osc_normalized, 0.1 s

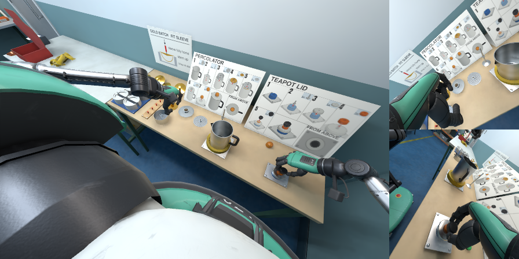R 418 -203 865, 0 0 -100, 23 97 0, 23, tips 15 28 124, 24 67 125, 6 66 125, -10 43 56, -22 42 51. L 373 327 1012, 1 0 -100, -100 0 -1, 20, tips 16 -22 107, 17 -71 107, 6 -44 74, -10 -40 66, -22 -39 60. Base. Head 31 54. Camera 69 37 1433, 49 30 -82, 51 -86 -1

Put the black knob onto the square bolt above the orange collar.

[-0.004, 0.003, -0.002, 0.008, 0.013, -0.305, 0.82, 0.000, 0.000, 0.000, 0.000, 0.000, 0.000, 0.000, 0.000, 0.000, 0.000, 0.000, 0.000, 0.000, 0.000, 0.000, 0.000, 0.000, 0.000, 0.000, 0.000, 0.000, 0.57, 0.000, 0.000, 0.000, 0.000, 0.000, 0.000, 0.000, 0.000, 0.000, 0.000, 0.000, 0.000, 0.000, 0.000, 0.000, 0.000, 0.000, 0.000, 0.000, 0.000]
